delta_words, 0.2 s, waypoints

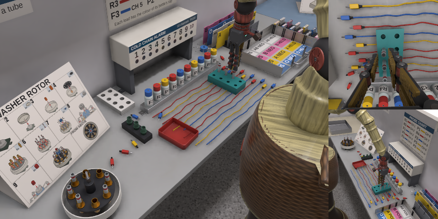R 318 759 1193, 1 100 1, -68 1 -73, 24. Base. Camera 871, 0 65 76, 100 0 0

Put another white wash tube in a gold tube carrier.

R down 28 ccw 1 B500499500
